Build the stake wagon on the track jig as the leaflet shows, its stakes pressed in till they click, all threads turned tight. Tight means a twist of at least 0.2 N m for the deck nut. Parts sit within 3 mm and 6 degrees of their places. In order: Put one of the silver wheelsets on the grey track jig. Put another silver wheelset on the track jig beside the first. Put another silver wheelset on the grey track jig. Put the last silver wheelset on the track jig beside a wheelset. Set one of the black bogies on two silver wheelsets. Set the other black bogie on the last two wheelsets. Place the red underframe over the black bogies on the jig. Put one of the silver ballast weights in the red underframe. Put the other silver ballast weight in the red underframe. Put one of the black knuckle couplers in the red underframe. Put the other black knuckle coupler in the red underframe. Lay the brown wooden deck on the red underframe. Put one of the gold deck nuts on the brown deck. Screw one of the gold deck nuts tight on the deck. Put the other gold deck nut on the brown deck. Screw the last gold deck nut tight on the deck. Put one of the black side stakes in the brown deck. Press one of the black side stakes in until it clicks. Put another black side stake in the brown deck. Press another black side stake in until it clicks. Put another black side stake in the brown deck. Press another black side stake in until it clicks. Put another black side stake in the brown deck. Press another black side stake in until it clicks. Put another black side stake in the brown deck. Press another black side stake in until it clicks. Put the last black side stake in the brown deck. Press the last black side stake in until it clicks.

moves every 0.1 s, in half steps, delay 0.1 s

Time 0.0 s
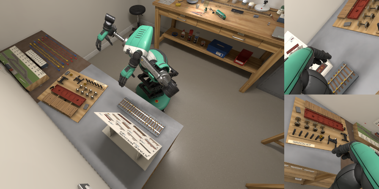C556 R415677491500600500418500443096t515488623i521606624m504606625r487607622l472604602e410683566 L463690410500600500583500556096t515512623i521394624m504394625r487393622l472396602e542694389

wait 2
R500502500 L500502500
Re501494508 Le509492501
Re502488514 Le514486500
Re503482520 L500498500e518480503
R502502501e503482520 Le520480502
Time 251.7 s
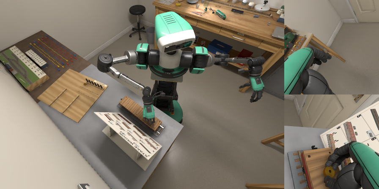C556 R507722345501600495509495401017t513531623i524563625m506563624r490540559l479540554e433650413 L669698379500600500472500596096t515512623i521394624m504394625r487393622l472396602e658703468

R503498500500570500500
R503498500502554501500e546484462
R502498501502532501500t508525491i497489497r499501499l500501499
Rt509523492i497490497m501486495
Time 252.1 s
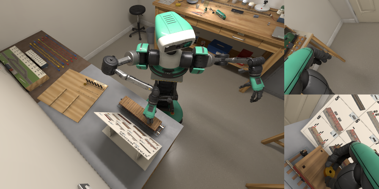C556 R508722344499600495460495408016t511531623i525561625m505563624r490541557l479541552e443646403 L669699379500600500472500596096t515512623i521394624m504394625r487393622l472396602e658703468

Rt510522492i497491496m501487495r500501499
Rt509520493i498491496m500488495r500502499
Rt509517494i498492497m499490496
Rt508517495i498492498m499489496
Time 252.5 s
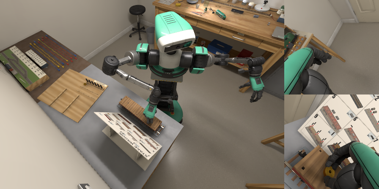C556 R508722344499600495458495410017t513531624i524562625m506564625r490542556l478542551e445645402 L669698379500600500472500596096t515512623i521394624m504394625r487393622l472396602e658703468

Rt507518494m500488495
R502498501t507519494i498490497
hold
hold
R502498501499516502500
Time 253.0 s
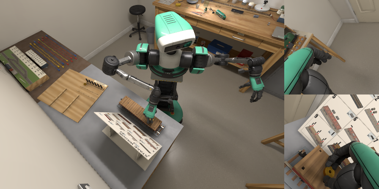C556 R508722345498600495458495409017t515531624i524562625m506564625r490543556l478542551e445645402 L669698379500600500472500596096t515512623i521394624m504394625r487393622l472396602e658703468

R500498503499528502500
R502498501500524503500t506518494i498491497
R502498501502512501500
R500498503500504500500
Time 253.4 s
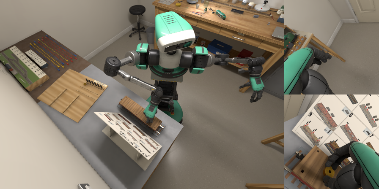C556 R508722345497600495447494415017t515530624i524562625m506564625r490543556l478542551e448645400 L670699379500600500472500596096t515512623i521394624m504394625r487393622l472396602e658703468

hold
hold
R500500500500514500500
R500500500500524500500t507517494i498492497
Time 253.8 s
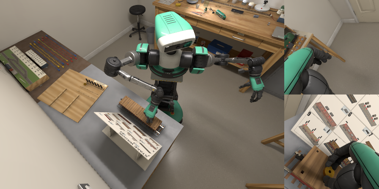C556 R508722345497600495446494416017t515530624i524562625m507564625r490543556l478542551e449645399 L669698379500600500472500596096t515512623i521394624m504394625r487393622l472396602e658703468

R499500502500522500500
R499500502
Rt502519494i498492498m499487495
Rt500522492i498491497m499486494
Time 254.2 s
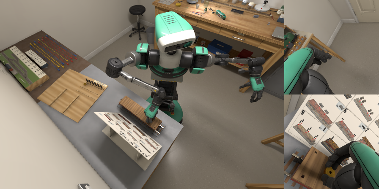C556 R508722345496600495437494423016t520531623i524561624m507564625r490543556l478542551e451646397 L670699379500600500472500596096t515512623i521394624m504394625r487393622l472396602e658703468

Rt500523492i498490497m499485494
Rt500521493i498491497m499486494
Rt499518494i499493497m500488495
Rt500507498i500497499m500495498
R497500505500498500500t501500500i500501500m501500500
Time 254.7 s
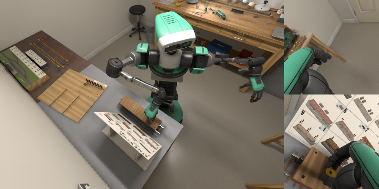C556 R508722345496600495436494423015t520532624i524560625m506563625r490543556l478542551e451646397 L670699379500600500472500596096t515512623i521394624m504394625r487393622l472396602e658703468

Rt500499500i500501500m500501500
R498502503500496500500t500499500i499502500m500501500
R498502503500486500500t499498500i499501500m500502500
R498500503500474500500t499497500i499502500m500502500
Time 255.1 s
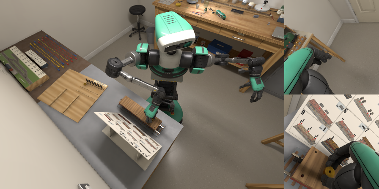C556 R508722345496600495438494422020t521529624i524564625m506566625r490543556l478542551e451646398 L670699379500600500472500596096t515512623i521394624m504394625r487393622l472396602e658703468

R498498503500456500500m500502500e464494531
R498498503500440500500t500499500
R499498502500440500500
R499500502500454500500i500499499
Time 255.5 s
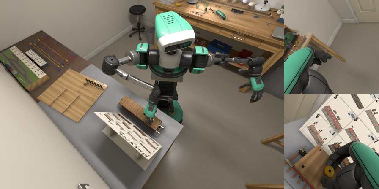C556 R508722345498600495461494408025t520527624i523566625m506568625r490543556l478542551e444645403 L669699379500600500472500596096t515512623i521394624m504394625r487393622l472396602e658703468

R499500502500472500500i500498499
hold
hold
R500498500i500497500
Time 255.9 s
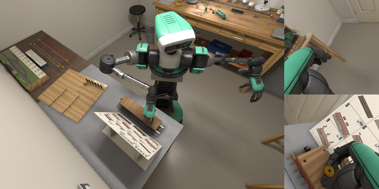C556 R508722346499600495482494402025t520527624i523567625m506568625r490543556l478542551e439647407 L669699379500600500472500596096t515512623i521394624m504394625r487393622l472396602e658703468

hold
Rt495502501i501502501m500495500r500497510l501497509
R502500501t495503500
Rt496504500i500502500m500495500
Rt499503499i499496499m500498499
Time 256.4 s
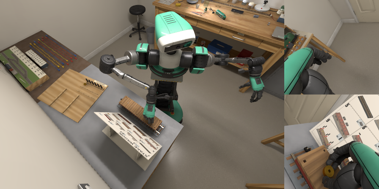C556 R508722345499600494482494402023t516529624i524568626m506565626r490540565l479539559e439647407 L669698379500600500472500596096t515512623i521394624m504394625r487393622l472396602e658703468

R500498500500502500500t501515495i499490497m500492496r500501499l500501498
Rt503525491i498486496m499487494r500500497l501500497
R500498500500508500500r500500497l501500497
R501498498500520500500m500488495r500500497l501500497
